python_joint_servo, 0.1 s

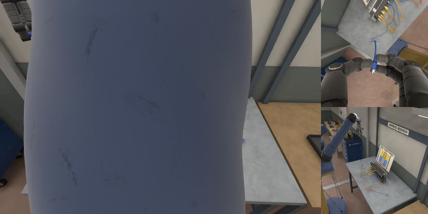R joints 141 6 -115 91 -69 50 -37, 700 117 633, 0 2 -100, -86 -52 -1, 5, tips 0 -16 157, 15 11 159, -15 13 160. Torso joints 842. Base. Camera 157 -264 853, 72 -1 -70, -2 -100 0
arm.servo_j([2.460, 0.103, -2.015, 1.597, -1.198, 0.870, -0.648])
arm.gripper.move(0.005)
arm.move_thumb(0.000, -0.016, 0.157)
arm.move_index(0.015, 0.011, 0.159)
arm.move_middle(-0.015, 0.013, 0.160)
torso.move(0.842)
base.move(0.000, 0.000, 0.000)

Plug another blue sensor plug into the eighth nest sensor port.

arm.servo_j([2.503, 0.169, -1.999, 1.694, -1.251, 0.909, -0.596])
arm.gripper.move(0.000)
arm.move_thumb(0.000, -0.002, 0.149)
arm.move_index(0.015, 0.000, 0.153)
arm.move_middle(-0.015, 0.001, 0.153)
